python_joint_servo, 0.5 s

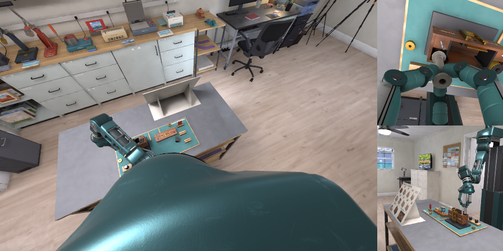R joints -29 29 83 26 -89 134, 484 270 168, -1 -9 -100, -17 -98 9, 7, tips 0 -10 152, 11 6 152, -11 7 152. Torso joints 841. Base. Camera 92 -24 858, 46 -18 -87, -35 -94 0
arm.servo_j([-0.511, 0.514, 1.456, 0.458, -1.558, 2.345])
arm.gripper.move(0.007)
arm.move_thumb(0.000, -0.010, 0.152)
arm.move_index(0.011, 0.006, 0.152)
arm.move_middle(-0.011, 0.007, 0.152)
torso.move(0.841)
base.move(0.000, 0.000, 0.000)

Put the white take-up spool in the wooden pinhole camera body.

arm.servo_j([-0.511, 0.505, 1.448, 0.459, -1.539, 2.337])
arm.gripper.move(0.000)
arm.move_thumb(0.000, -0.001, 0.147)
arm.move_index(-0.003, -0.001, 0.144)
arm.move_middle(0.002, -0.001, 0.144)
